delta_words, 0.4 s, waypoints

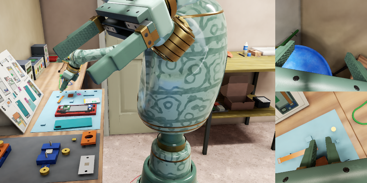R -411 489 1269, -49 87 5, 11 1 99, 21. L -76 80 313, -72 50 -49, -57 -2 82, 110. Base. Camera 531, 0 37 93, 100 -1 0

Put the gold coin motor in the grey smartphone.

R left 32 down 11 away 37 cw 2 L right 0 B500500500
